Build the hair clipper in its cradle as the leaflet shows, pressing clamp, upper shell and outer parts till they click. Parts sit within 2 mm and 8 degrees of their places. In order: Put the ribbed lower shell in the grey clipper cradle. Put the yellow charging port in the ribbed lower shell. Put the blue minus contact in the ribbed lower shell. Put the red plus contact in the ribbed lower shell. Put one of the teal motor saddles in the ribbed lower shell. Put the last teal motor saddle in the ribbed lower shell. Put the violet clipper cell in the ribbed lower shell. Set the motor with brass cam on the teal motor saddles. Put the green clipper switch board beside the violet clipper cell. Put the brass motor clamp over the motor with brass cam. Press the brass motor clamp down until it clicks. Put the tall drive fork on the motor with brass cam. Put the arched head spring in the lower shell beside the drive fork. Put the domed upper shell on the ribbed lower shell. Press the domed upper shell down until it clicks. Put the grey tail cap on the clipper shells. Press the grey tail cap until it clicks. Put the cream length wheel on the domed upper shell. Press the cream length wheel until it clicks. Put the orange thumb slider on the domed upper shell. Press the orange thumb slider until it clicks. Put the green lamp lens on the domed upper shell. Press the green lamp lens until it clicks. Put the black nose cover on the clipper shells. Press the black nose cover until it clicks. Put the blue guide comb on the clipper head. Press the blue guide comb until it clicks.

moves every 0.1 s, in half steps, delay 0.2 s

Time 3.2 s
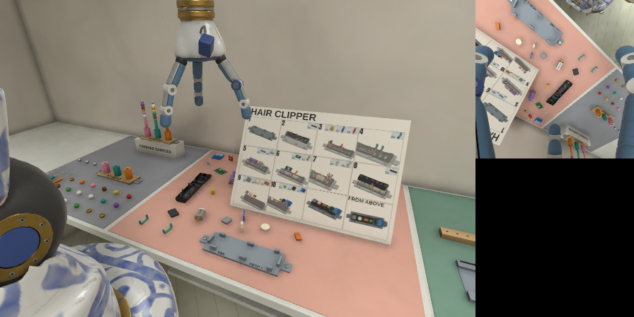C526 R483535369500600500404500527142t500418647i571541647m429541647e452451297

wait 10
R500496500t500506500i495497500m505497500
R500492500t500512500i490494500m510494500
Rt500511500i490494500m510494500
Rt500509499i491495499m509495499
Rt500506500i491495500m509495500
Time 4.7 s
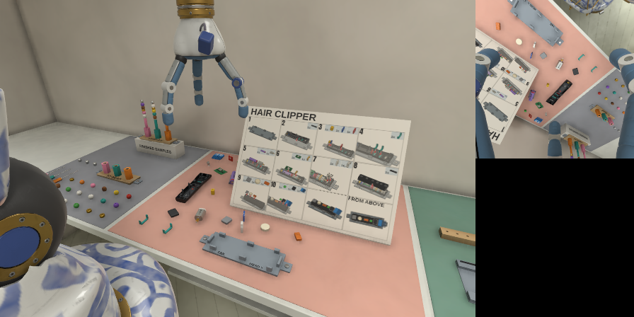C526 R483535369500600499404500527135t500424647i565538647m435538647e452451297

Rt500505500i490495500m510495500
Rt500506500i490494500m510494500
Rt500507500i490494500m510494500
Rt500508500i490494500m510494500
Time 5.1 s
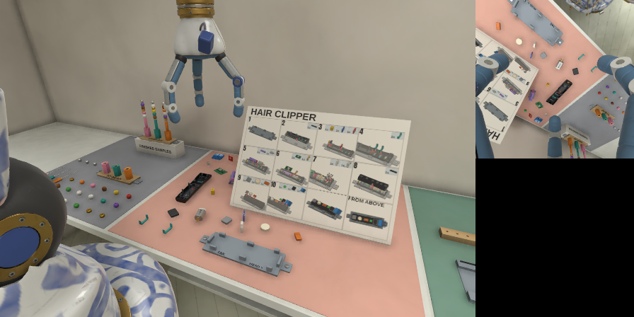C526 R483534369500600499404500527107t500435647i552530647m448530647e452451297

Rt500508500i490494499m510494499
R500496500t500508500i490494495m510494495
R500486500t500508500i490494491m510494491e500486500
R500470500t500508500i492495491m508495491e500468500
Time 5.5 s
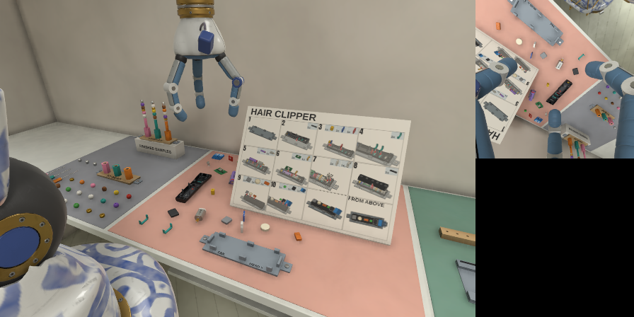C526 R483534369500600499404500527082t500445647i540523646m460523646e452451297

R500458500t500511496i496498494m504498494e500456500
R500458500t500512491i497498495m503498495e500456500
R500466500t500512489e500464500
R500482500t500507496i497498498m503498498e500480500
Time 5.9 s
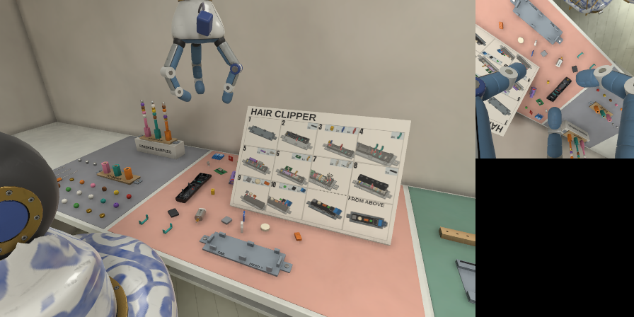C526 R483527369500600500404500527059t500457645i530517637m470517637e452445297

Rt500498501i500500499m500500499
Rt500500499
Rt500503497i498499499m501499499
Rt500506497i494497497m506497497
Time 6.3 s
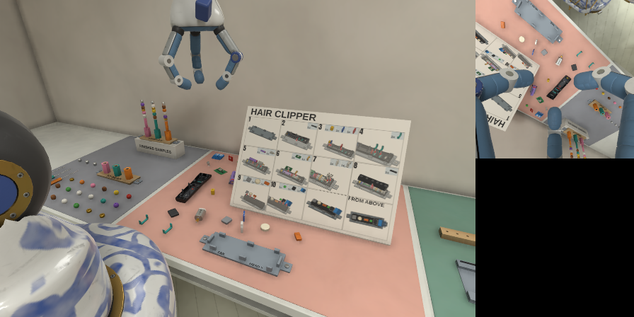C526 R483524369500600499404500527051t500464639i528516634m472516634e452440297

Rt500501498i501501500m500501500
Rt500499498 B502504498
B505514495
Rm498501501 B509526491
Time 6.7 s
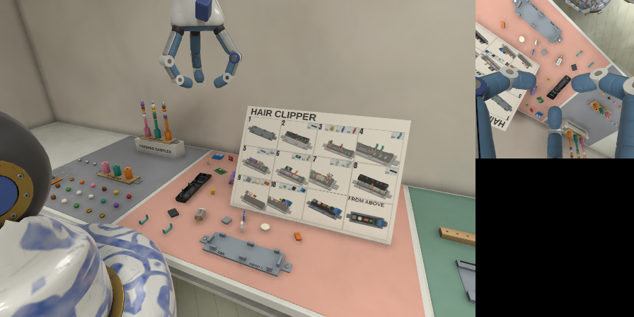C526 R483524369500600500404500527045t500468635i526515632m474515632e452440297

B513537487
B516545483
B519552480
B521556479
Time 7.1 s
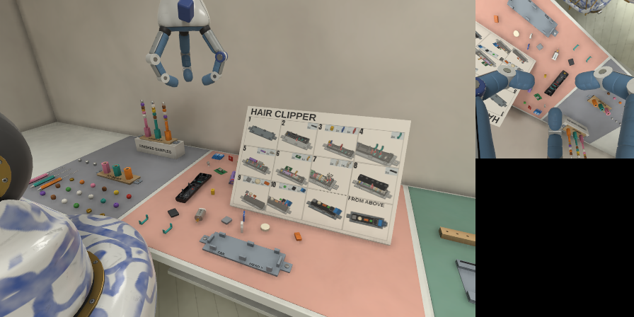C526 R475524375500600500404500530050t500467634i529517633m472517634e444440302

B523560478
B523560477
B522558478
B519552481
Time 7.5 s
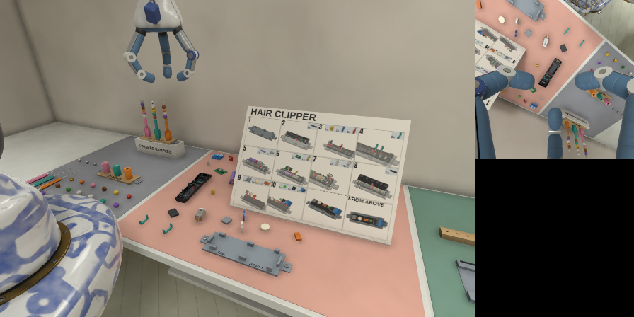C526 R460524388500600500407500536050t500467634i529517633m472517634e426440317

B516546483
B513537486
B510527490
B506516494
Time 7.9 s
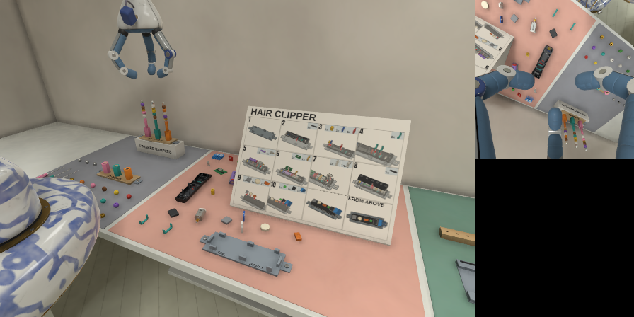C526 R448524401500600499409500541050t500467634i529517633m472517634e408440333

hold
hold
hold
hold
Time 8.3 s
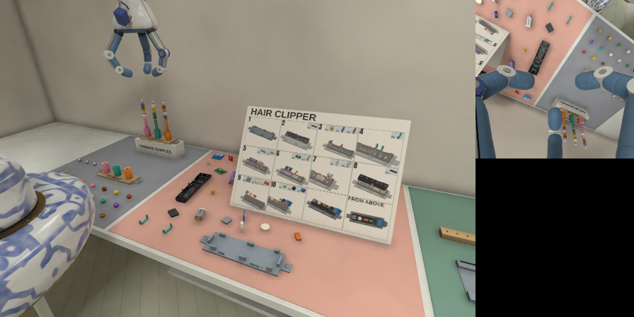C526 R445524405500600499409500542050t500467634i529517633m472517634e403440338

hold
hold
R505524506500514500500
R510554514500530500500
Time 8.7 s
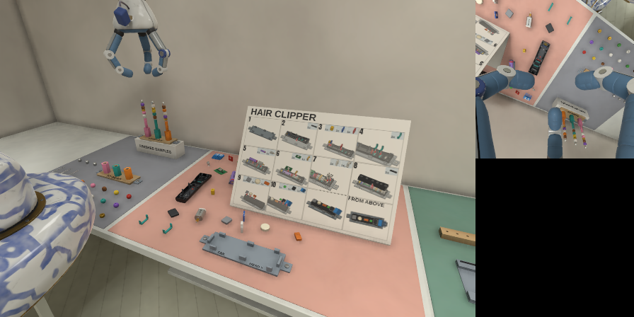C526 R445524404500600500409500542050t500467634i529517633m472517634e403440338

R516582522500544500500
R519600527500554500500
R519616531500562500500
R523622533503564499500
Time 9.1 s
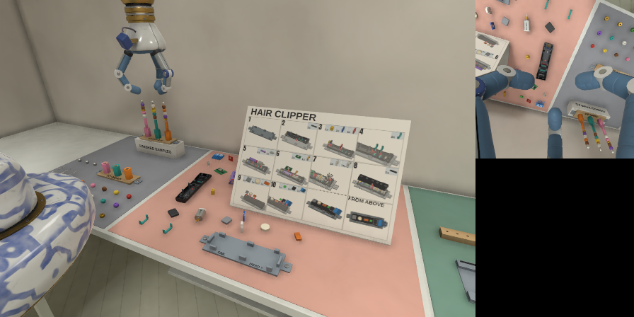C526 R448537408500600499423500563050t500467634i529517633m472517634e407441343

R523628533503566499500
R522628530503566499500
R523628533503568499500
R523626533503568499500
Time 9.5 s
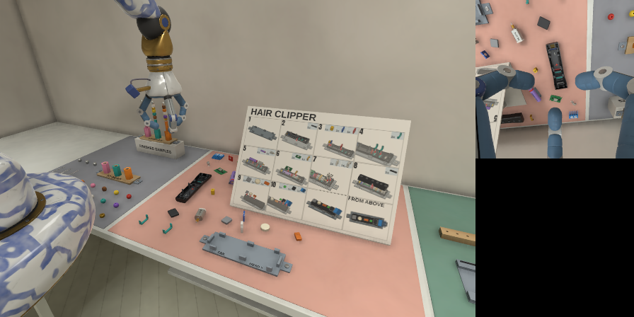C526 R452564415499600499460500592050t500467634i529517633m472517634e417447360

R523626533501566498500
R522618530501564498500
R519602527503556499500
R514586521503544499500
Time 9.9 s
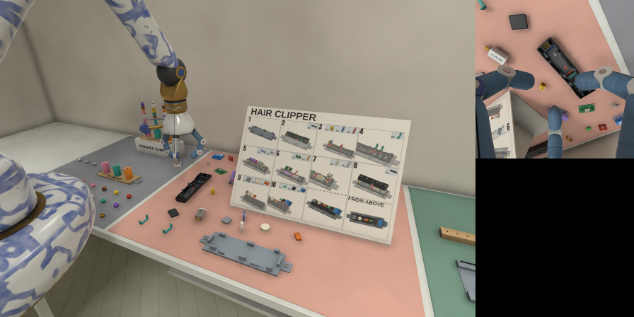C526 R457591421500600499508501600050t500467634i529517633m472517634e426461379

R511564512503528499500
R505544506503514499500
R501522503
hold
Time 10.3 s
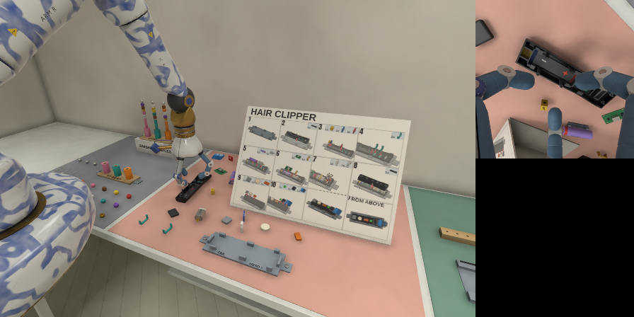C526 R459606425500600500534500594050t500467634i529517633m472517634e431475391

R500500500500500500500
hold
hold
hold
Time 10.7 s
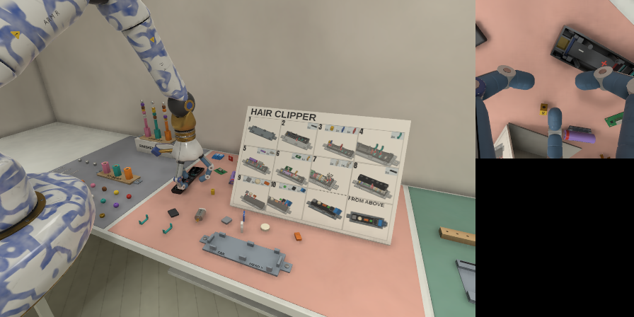C526 R460609425500600500537500593050t500467634i529517633m472517634e432477392

hold
R507492483500514500500
R513486464499532502500
R519484447497550501500
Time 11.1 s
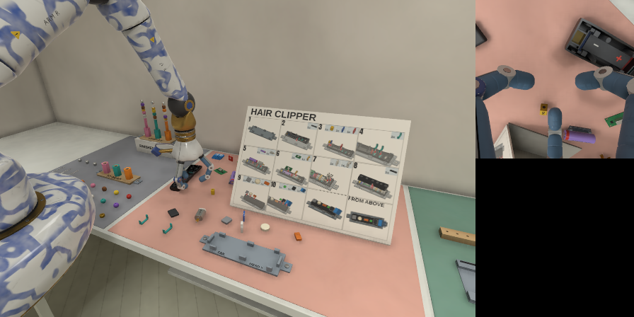C526 R460609425500600500536500593050t500467634i529517633m472517634e432477392

R526486433497562501500
R528490425497570503500
R530490419497574503500
R530494419497574503500
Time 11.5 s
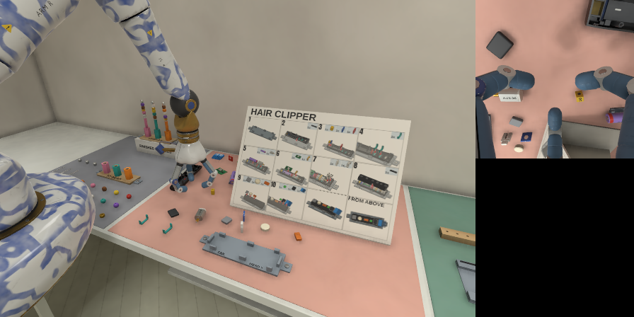C526 R463606415500600499565501576050t500467634i529517633m472517634e433473388

R529498421499574502500
R526502431499564502500e519496481
R520502443499550502500
R513502460499538502500
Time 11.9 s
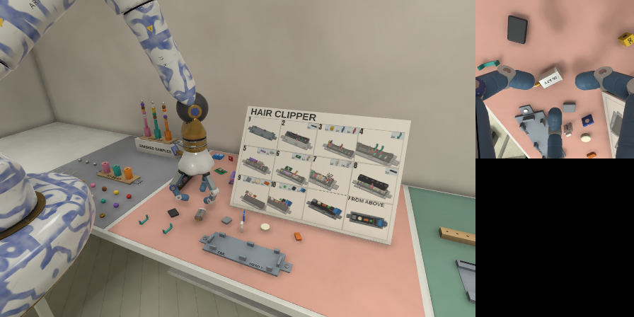C526 R470605396497600500597503524050t500467634i529517633m472517634e437470382

R512502470499526502500
R507502485499514502500
hold
hold
